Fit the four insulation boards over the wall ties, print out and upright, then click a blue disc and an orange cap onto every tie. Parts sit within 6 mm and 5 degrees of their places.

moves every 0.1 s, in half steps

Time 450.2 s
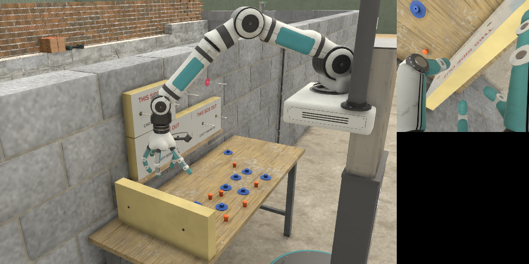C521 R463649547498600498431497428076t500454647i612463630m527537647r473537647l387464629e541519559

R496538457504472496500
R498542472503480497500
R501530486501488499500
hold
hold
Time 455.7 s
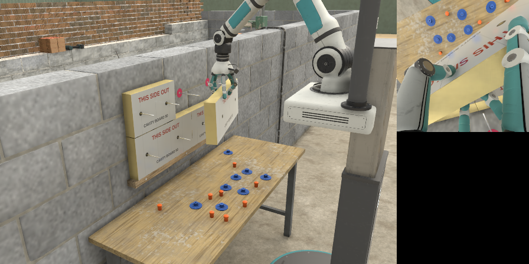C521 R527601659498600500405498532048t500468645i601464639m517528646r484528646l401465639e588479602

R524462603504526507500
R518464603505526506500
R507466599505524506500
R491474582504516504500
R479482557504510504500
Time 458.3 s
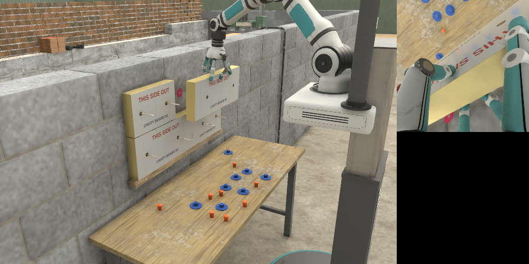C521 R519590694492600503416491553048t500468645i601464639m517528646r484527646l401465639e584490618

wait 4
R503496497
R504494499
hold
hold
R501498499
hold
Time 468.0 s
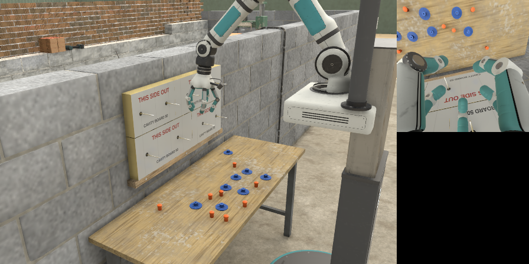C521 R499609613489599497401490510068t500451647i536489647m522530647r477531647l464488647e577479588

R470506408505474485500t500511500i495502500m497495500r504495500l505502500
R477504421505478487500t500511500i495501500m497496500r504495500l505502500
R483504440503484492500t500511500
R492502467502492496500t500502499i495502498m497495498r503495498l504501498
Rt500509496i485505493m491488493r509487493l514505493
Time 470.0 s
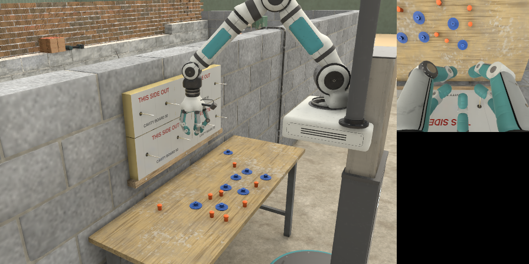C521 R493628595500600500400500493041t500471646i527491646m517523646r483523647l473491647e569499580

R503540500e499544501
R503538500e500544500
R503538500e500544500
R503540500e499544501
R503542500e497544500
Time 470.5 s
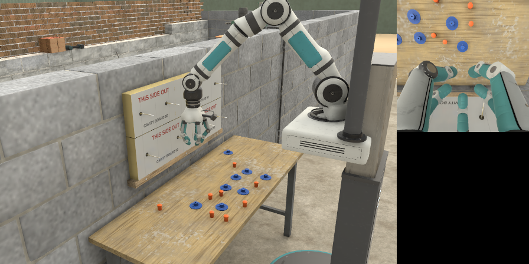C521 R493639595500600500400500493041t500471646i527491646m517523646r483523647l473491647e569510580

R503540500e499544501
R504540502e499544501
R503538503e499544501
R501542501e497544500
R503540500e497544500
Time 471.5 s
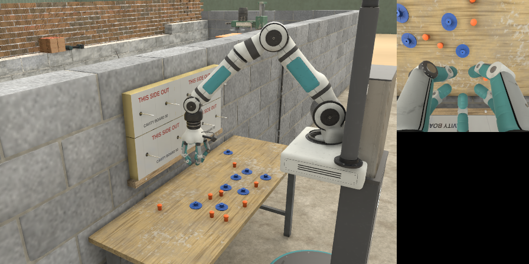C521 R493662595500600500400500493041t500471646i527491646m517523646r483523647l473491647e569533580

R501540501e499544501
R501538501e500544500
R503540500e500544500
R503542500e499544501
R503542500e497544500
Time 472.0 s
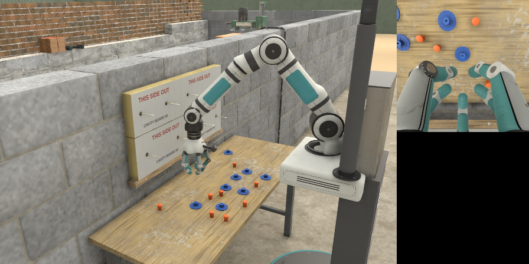C521 R493674595500600500400500493041t500471646i527491646m517523646r483523647l473491647e569545580

R501540501e499544501
R503538500e500544500
R503540500e500544500
R503542500e497544500
R501540501e497544500
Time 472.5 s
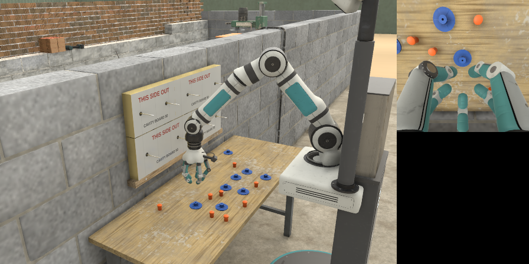C521 R493685595500600500400500493041t500471646i527491646m517523646r483523647l473491647e569556580

R501540501e499544501
R503540500e499544501
R503540500e499542501
R503536500e500542500
R503532500e503542500
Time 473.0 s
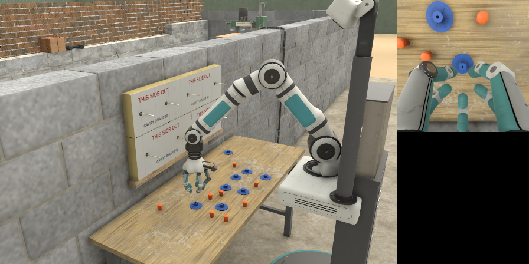C521 R493696595500600500400500493041t500471646i527491646m517523646r483523647l473491647e569567580

R503526500e504538499
R501520501e501528499
R501512501e497516500
Re497508500
hold
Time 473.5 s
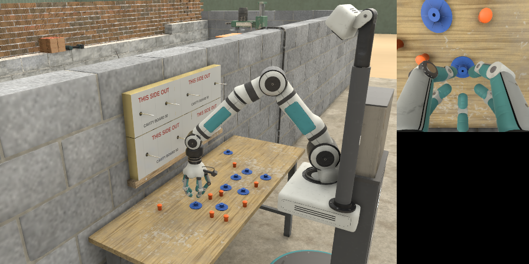C521 R493701595500600500400500493041t500471646i527491646m517523646r483523647l473491647e570573580

hold
hold
R501524501t500502500i498501500m499498500r502498500l503501500
R501546501500502500500t500505500i496502500m497497500r503496500l505502500
R500550500l505502500
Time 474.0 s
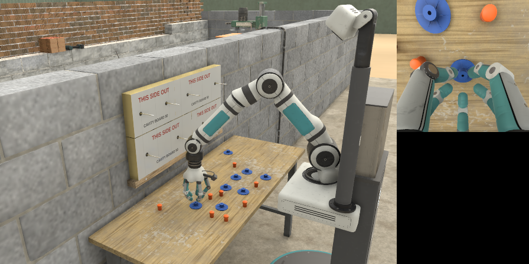C521 R493708595500600500400500493036t500474646i525492646m515521646r485521647l476492647e568575581

R500542500t500505500i495502500m497496500r503495500l506502500
R501538501t500507500i493502500m496494500r504494500l508502500
R501534501t500509500i491503500m494492500r506492500l510503500
R503520500t500510500i490503500m494491500r503496500l506502500
R503506500t500505500i495501500m497496500r504495500l506502499
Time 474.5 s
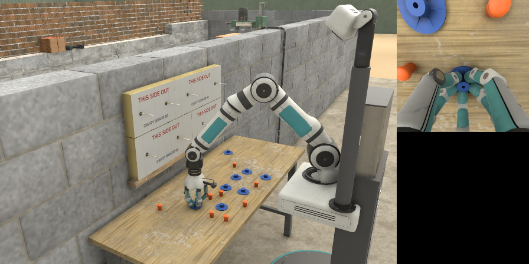C521 R492715595500600500400500494017t500484647i516495647m510514647r490514647l485495647e563580582

Rt500501499i499500499r501498499l502501499
Rt500504497i495502496m497494496r505494496l508502496
Rt500508495i489504493m493490493r507490493l512504493
R503500500t500510494i486505492m492488491r508488491l514505491
R501480499499500501500i487504493m492489492r508489492
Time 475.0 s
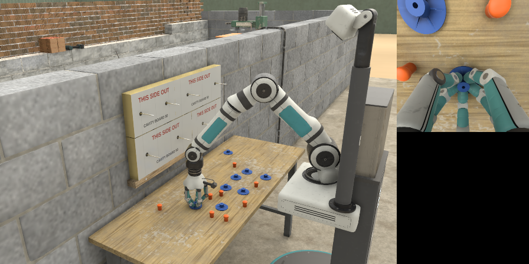C521 R492715595500600500400500493015t500485646i515495646m509513646r491512646l487495646e563580582

R499458499500498506500
R489440499499496517500r507490493l512504493
R482434498499494528500
R476432498500494535500
R475432499503494538500
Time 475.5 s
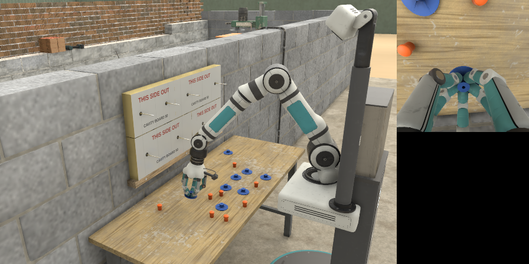C521 R487699594478598499403478489015t500485646i515495646m509513646r491512646l487495646e574571580

R473432500504494540500
R475432499507496540500
R473430497508496539500
R473428497510496537500
R473424497512498537500
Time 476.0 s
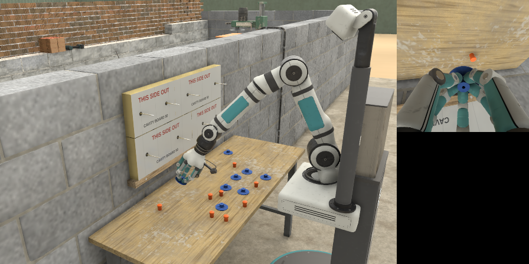C521 R478681594445584505417447483015t500485646i515495646m509513646r491512646l487495646e588563577

R473422495512500537500
R472420493514502539500
R473418495515504537500
R476416492517504536500
R478412491518506535500m493488493
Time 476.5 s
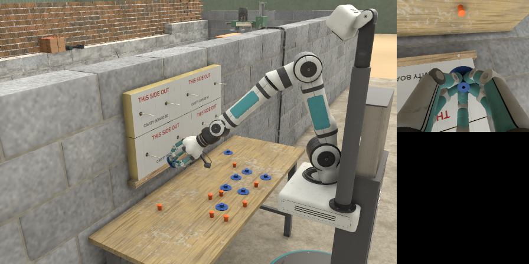C521 R470658593421559517439425475015t500485646i515495646m509513646r491512646l487495646e599559573

R479412492520508533500
R480410493521510532500
R483410494523512531500
R485410492524514529500
R488410490526516528500
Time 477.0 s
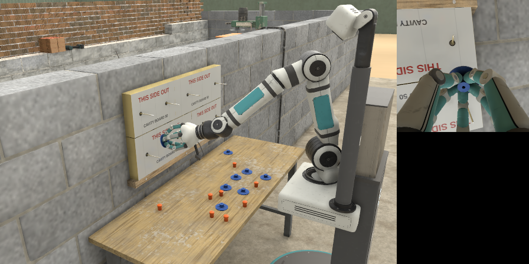C521 R465634591411530535458417464015t500485646i515495646m509513646r491512646l487495646e605558570

R489410488524516527500
R491412487526516525500
R488416490524518524500
R483432496520516519500
R479450503515512513500
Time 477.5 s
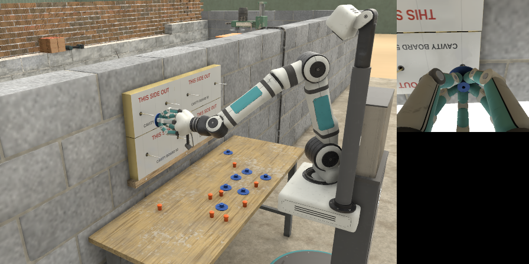C521 R461612589414503552468419452015t500485646i515495646m509513646r491512646l487495646e602558568

R486472505
R494488503503502503500
hold
R503500500
hold
hold
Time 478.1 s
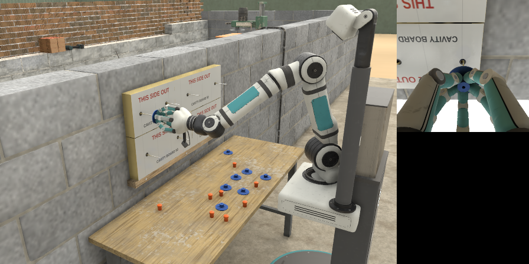C521 R459610590415500553468419451015t500485646i515495646m509513646r491512646l487495646e600559567

R503498503
hold
hold
Rm494487492
hold
hold
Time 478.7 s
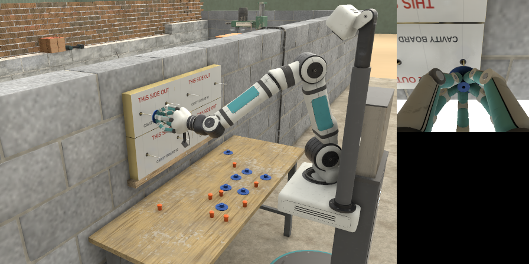C521 R459610590415500553468419451015t500485646i515495646m509512646r492512646l487495646e600559567

R493496507
R484494512501498501500i487505492m493488492r506490494
R479496516
R484496515
R491498508
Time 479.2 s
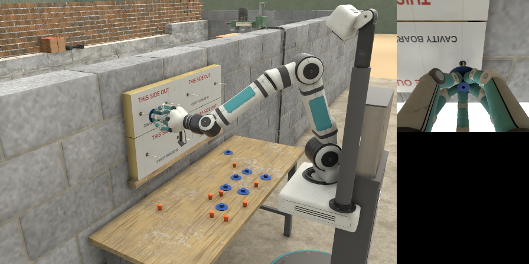C521 R455610593415500553469419450015t500485646i515495646m509512646r491512646l487495646e597560568

hold
hold
hold
R481498515t500515492i480507487m488481486r511483488l520506487
R456498529t500521487i471509479m483474478r516476480l528509479
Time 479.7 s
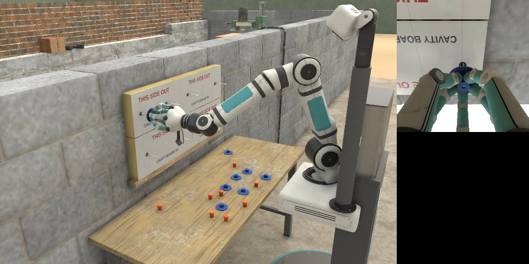C521 R451610595415500553469419450014t500485646i515495646m509512646r491511646l488495646e595560568

R448500534t500522486i471510478m483474477r517476479l529509478
R452496533
R462496527
R472498520l527510479
R481498515
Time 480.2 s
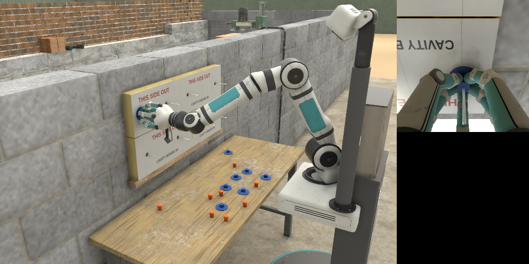C521 R441610601415500553469419450013t500486646i515496646m508513646r492511646l489495646e585564570

R481496515m483475478r518476478l528511477
R481498515
R481498515
R482498513
hold
Rt500516490i477507485m487480485r514481485l522509484
R487498509t500506497i492502496m495493496r505493496l508503496
R493498507t500499500i500500501m500500501r500500501l500500501
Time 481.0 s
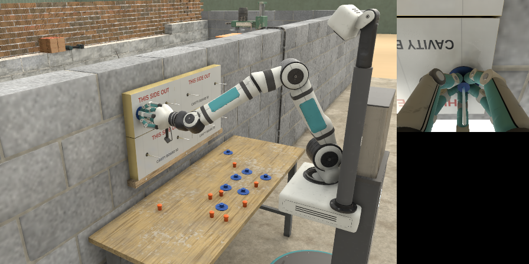C521 R440610601415500553469419450013t500486646i515496646m508513646r491511646l488494646e584564570

R497498506i501500500m500501500r500501500l499500500
R503498503t500499500m501501500r500501500
R513498496i501500499r499501499l499500499
R528498486t500497499i502499499m502502499r498502499l497499499
R551498470t500493500i506497500m504505499r495506499l491497500
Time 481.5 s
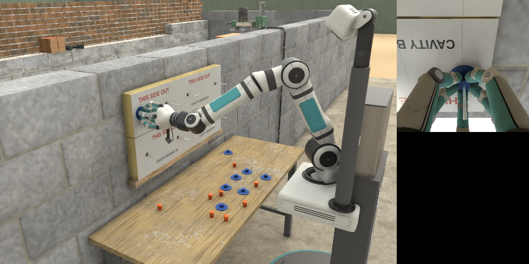C521 R443610600415500553469419450019t500483646i518495646m510516646r490514646l486494645e587563569

R571498459497498500500t500490501i510496501m507508500r493510500l488497501
R584504458492492497500t500491501r494509501l489497501
R585518466486484491500
R579534477482478486500t500497500l496500500
R571548486479476484500
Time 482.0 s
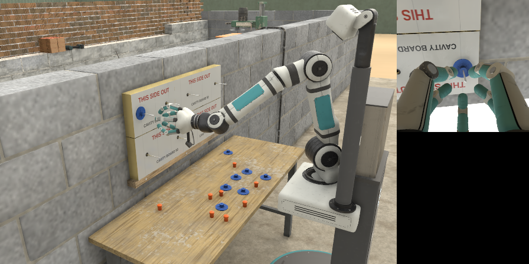C521 R463614590410509543470417454041t500472646i527492647m516523646r483523646l474491646e607557569

R564562493478478479500
R560570497477482475500
R554578502479486471500
R551584505480488469500
R548588511480492469500
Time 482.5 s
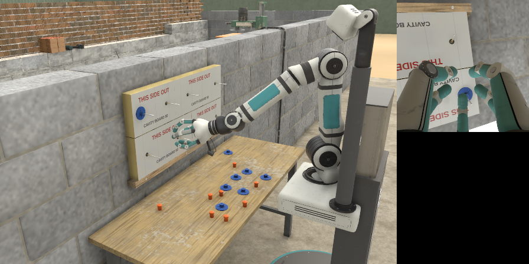C521 R478635589410536524457417465042t500471646i528492647m517524646r483523646l473491646e619556570

R546588512480496467500
R546584512482496465500
R549582512483496467500
R553580511485498465500
R553576508485500465500
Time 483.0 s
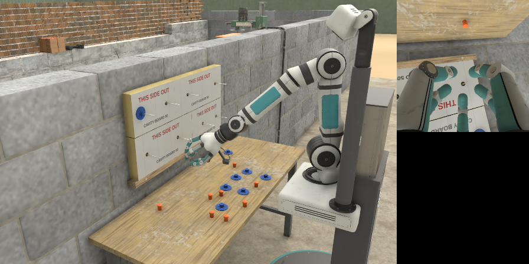C521 R491658591425565513434429476042t500471646i528492647m517524646r483523646l473491646e618556571

R552570504485500465500
R551568502487500465500
R550566501489502464500
R548564502490502463500
R544560503490502463500
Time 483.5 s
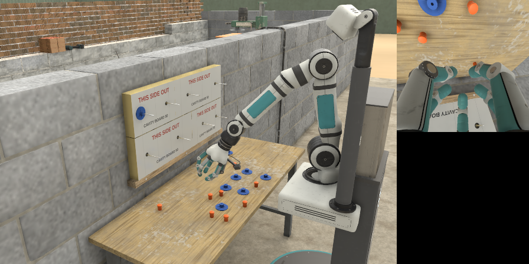C521 R505678591451587505414452484042t500471646i528492647m517524646r483523646l473491646e612557572

R540556502490504463500
R538554500493506463500
R540554502496506463500
R540554502496504463500
R537552504497504464500
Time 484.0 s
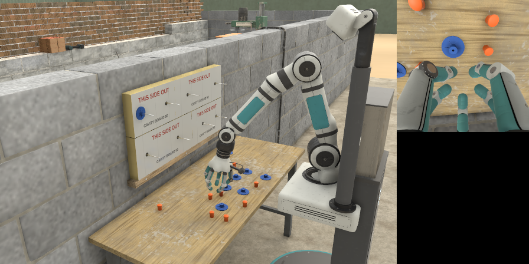C521 R516693591483599501402483490042t500471646i528492647m517524646r483523646l473491646e598560575

R529548506498506472500
R525542504500504479500
R515524502499502487500
hold
hold
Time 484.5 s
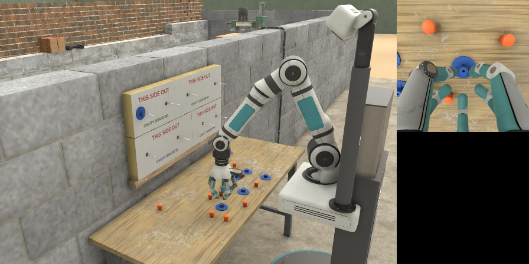C521 R522702592500600500400500493042t500471646i528492647m517524646r483523646l473491646e588563578

hold
hold
R500498500
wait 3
R501520499t500503500i496501500m498497500r502498500l502501500
R501540499t500505500i495501500m498496500r503497500l504501500
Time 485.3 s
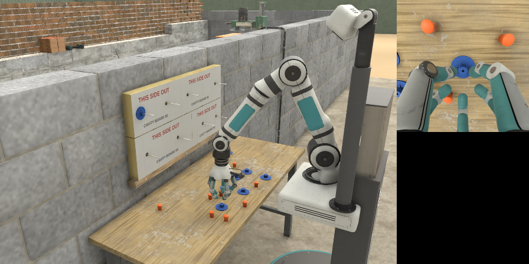C521 R522704592500600500400500493041t500472646i527492647m516523646r483523646l473491646e587564578

R503546500i495501500m498496500
R503540500t500505500i494502500m497495500r503496500l505501500
R503536500t500507500i492502500m495494500r504494500l507502500
R503530500t500510500i490503500m494492500r506492500l509503500
R503518500t500506500i494502499r506491500l510503500
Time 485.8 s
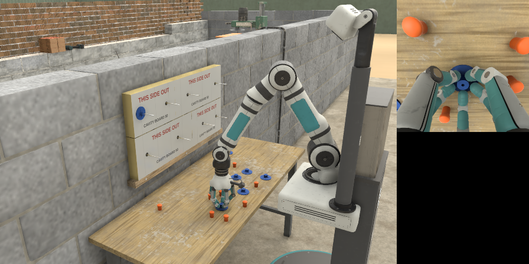C521 R522715591500600500400500493023t500482647i517494647m511516647r488516647l481494647e578568580

Rt500505500i494502499m497495500r503496500l505502500
Rt500501499i498501499m499499499r501499499l501501499
Rt500505497i492503496m496495496r503495496l505502496
Rt500509495i487504492m493491493r506491493l511503493
R501498501t500510495i486504492m492489492r508488492l514504492
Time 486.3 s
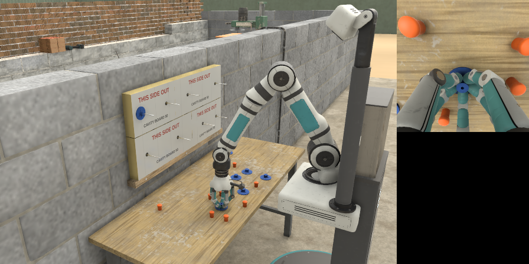C521 R522716591500600500400500493015t500486646i514496646m509512646r491513646l484495646e578568580

R501480501501500501500l513504493
R498458504501500504500t500506497i491502495m495493496r505493495l509502495
R488440511504498516500
R478432520505498526500m495494496r505493496
R473428527506498533500
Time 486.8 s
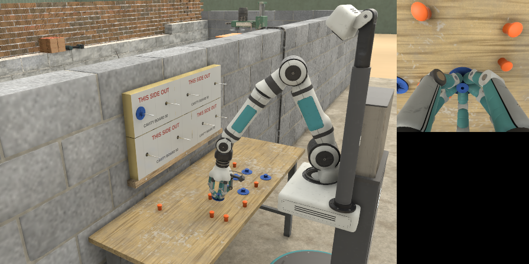C521 R518703594486599503401487492015t500486646i514496646m509512646r491513646l484495646e588563578

R469428531508496536500
R470428530510496537500
R470428530513498537500
R470426530514498536500
R469426528514498536500
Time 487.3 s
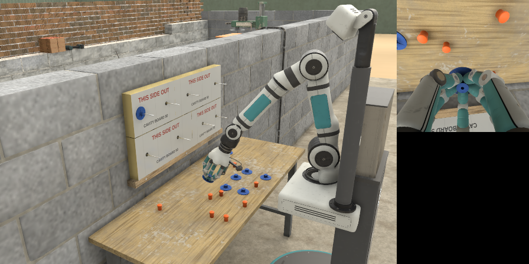C521 R508683603454588512411456486015t500486646i514496646m509512646r491513646l484495646e606558575

R470424530514500536500
R469422531515500535500
R469418531517502533500
R470418530518502535500
R473416530518504535500
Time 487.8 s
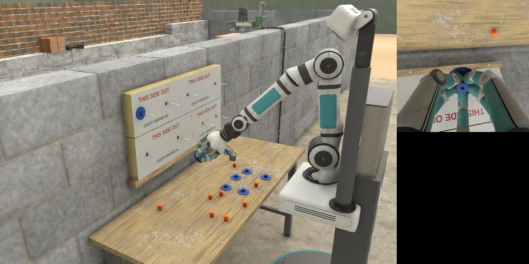C521 R499661611429567524429433478015t500486646i514496646m509512646r491513646l484495646e618556571

R475414531520504533500i490502495m495493495r506492495
R475412531521506532500
R476412530521506532500t500507496i489502494m494493495r506491495l510503495
R479414527523506531500t500506496i490502495m495494496r505493495l509502495
R479414525523508531500
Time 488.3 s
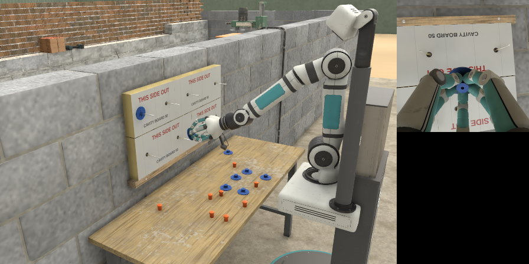C521 R492637619416538538449421466015t500485646i514495646m509512646r491513646l484495646e624556569

R482414522523508531500t500507496i489502494m494493495r506491494l510503494
R484414521524508529500t500508496i488503493m493492494r507490494l511503494
R485414522523510528500t500509495i486503492m493491493r508489493l512504493
R483420523521512526500m493491494
R478434526519510521500t500508497i489502494m494493496r506491495l510503495
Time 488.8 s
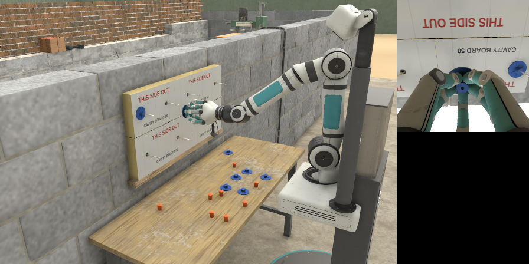C521 R486614625414507551466419453014t500486646i513495646m509512646r491513646l484495646e624556569

R473454524514508515500t500508496i487503493m493492495r507490494l512503494
R482474516508504509500i489502494m494493495r506491495l511503495
R494492505t500506496i490502495m495494496r506492495l510502495
Rr505493495l509502495
R503500500499500501500t500506497
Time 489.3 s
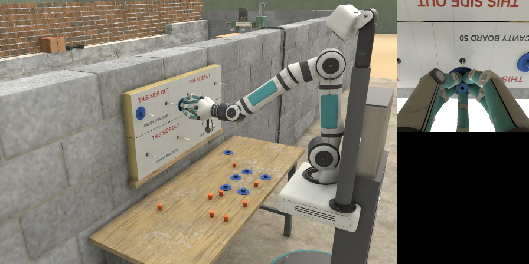C521 R483610628415500553469419450015t500485646i514495646m509512646r491513646l484495646e619556571

hold
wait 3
R504498502
hold
hold
hold
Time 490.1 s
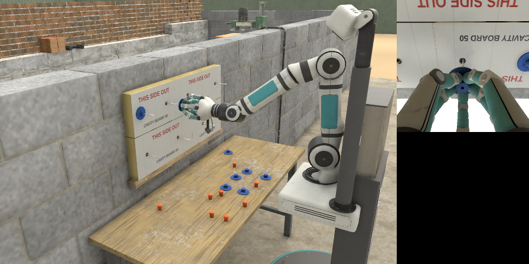C521 R483610628415500553469419450015t500485646i514495646m509512646r491513646l484495646e620556571

R494500505
R487502509
R485502511
R487498512
R487496512
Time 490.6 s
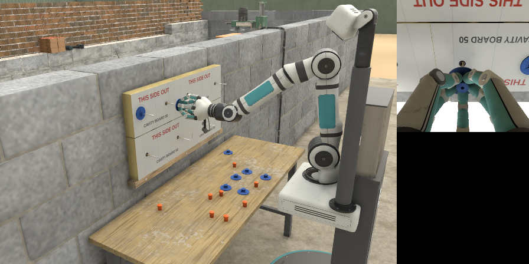C521 R479610630415500553469419450015t500485646i514495646m509512646r491513646l484495646e616556572

R488498511
R494498505
hold
hold
hold
R479498516t500511494i484504491m492490493r508488493l515504492
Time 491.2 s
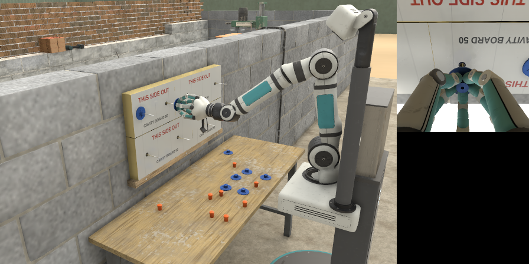C521 R478610631415500553469419450015t500485646i514495646m509512646r491513646l484495646e614556573

R458498531t500516491i478506486m488484488r512483488l521506487
R446500536t500516490i478506485m487484487r512482487l521506486
R450498532l521506486
R463496525
R475496520r513482487
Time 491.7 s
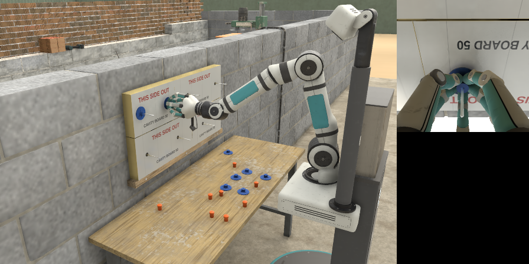C521 R465610638415500553469419450013t500487646i513496646m508512646r491513646l485495646e602559577

R479496516
R481498515i478507484m487481485r514481485l522508485
R481498515t500518489i475508482m485479483r516479483l525509483
Rt500520487i472509479m483477480r517477480l527509480
Rt500521486i471509477m482476478r518475478l528510478
hold
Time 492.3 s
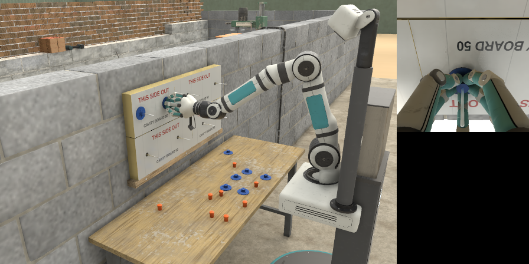C521 R464610639415500553469419450013t500487645i513496645m508511645r491513645l485495645e600559578

R482498513t500516490i477507484m486481485r514481485l522508485
R488498511t500505497i492502496m495493496r505493496l508503496
R493498507t500499500i500500501m500500501r500500501l500500501
R498498504i501500500m500501500r500501500l499500500
R503498500t500499500i501500500m500501500r500501500l499500500
